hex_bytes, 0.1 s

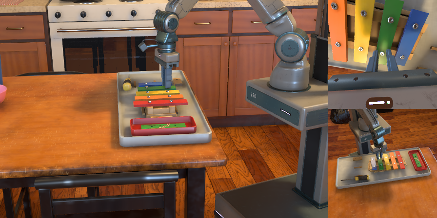R 6 548 1680, 0 100 0, -40 0 92, 18. Camera 630, 0 36 93, 100 1 0

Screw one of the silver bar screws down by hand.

8008008008017FFA53FFF
